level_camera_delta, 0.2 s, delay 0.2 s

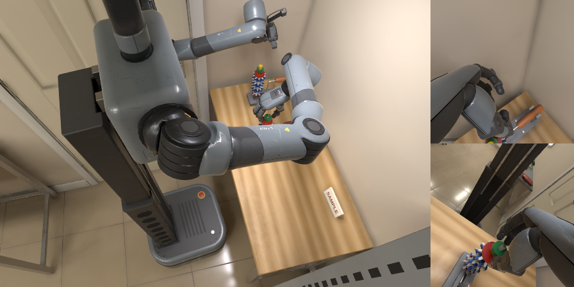R 184 917 630, -1 100 3, -99 -1 -16, 32, tips 16 23 124, 26 72 125, 6 71 124, -13 40 66. L 227 830 923, 44 87 -23, -4 -23 -97, 17, tips 17 -23 108, 26 -69 109, 6 -44 75, -13 -40 66. Base. Camera 1129, -1 87 49, 100 2 0

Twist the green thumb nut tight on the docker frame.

R502498498500500500490t501505500i499494500m500495500r500500500 L501499498500500500501t500500500i501500500m500500500r500500500
